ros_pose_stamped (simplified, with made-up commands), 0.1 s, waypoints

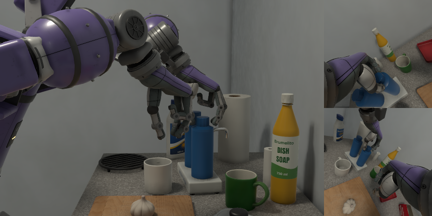R 425 -264 193, 0 0 -100, 88 47 0, 19, tips 15 30 124, 24 64 126, 6 64 125, -10 40 66. L 526 -88 180, 0 -1 -100, -100 2 0, 39, tips 15 -19 124, 24 -73 125, 6 -73 125, -10 -41 61. Base. Camera 365 -1027 371, 6 98 -17, 100 -6 -1
right_pose: {position: {x: 0.4253, y: -0.2636, z: 0.1933}, orientation: {x: 0.516, y: 0.856, z: 0.002, w: 0.001}}
right_gripper: {position: 0.0195}
right_thumb: {thumb_x: 0.0151, thumb_y: 0.0297, thumb_z: 0.1243}
right_index: {index_x: 0.0237, index_y: 0.0642, index_z: 0.1255}
right_middle: {middle_x: 0.0060, middle_y: 0.0640, middle_z: 0.1254}
right_ring: {ring_x: -0.0101, ring_y: 0.0400, ring_z: 0.0664}
left_pose: {position: {x: 0.5256, y: -0.0879, z: 0.1797}, orientation: {x: 0.700, y: -0.715, z: 0.003, w: 0.002}}
left_gripper: {position: 0.0387}
left_thumb: {thumb_x: 0.0146, thumb_y: -0.0192, thumb_z: 0.1243}
left_index: {index_x: 0.0242, index_y: -0.0733, index_z: 0.1253}
left_middle: {middle_x: 0.0057, middle_y: -0.0727, middle_z: 0.1247}
left_ring: {ring_x: -0.0100, ring_y: -0.0407, ring_z: 0.0615}
base: {forward: 0.0000, left: 0.0000, turn_left: 0.000}

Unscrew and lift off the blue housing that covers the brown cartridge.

right_pose: {position: {x: 0.4256, y: -0.2625, z: 0.1942}, orientation: {x: 0.516, y: 0.856, z: 0.001, w: 0.001}}
right_gripper: {position: 0.0189}
right_thumb: {thumb_x: 0.0152, thumb_y: 0.0298, thumb_z: 0.1243}
right_index: {index_x: 0.0237, index_y: 0.0640, index_z: 0.1251}
right_middle: {middle_x: 0.0060, middle_y: 0.0637, middle_z: 0.1250}
right_ring: {ring_x: -0.0101, ring_y: 0.0400, ring_z: 0.0663}
left_pose: {position: {x: 0.5261, y: -0.0870, z: 0.1792}, orientation: {x: 0.513, y: -0.859, z: 0.002, w: 0.003}}
left_gripper: {position: 0.0383}
left_thumb: {thumb_x: 0.0149, thumb_y: -0.0192, thumb_z: 0.1243}
left_index: {index_x: 0.0242, index_y: -0.0734, index_z: 0.1253}
left_middle: {middle_x: 0.0067, middle_y: -0.0735, middle_z: 0.1256}
left_ring: {ring_x: -0.0100, ring_y: -0.0399, ring_z: 0.0653}
base: {forward: -0.0004, left: 0.0000, turn_left: 0.000}
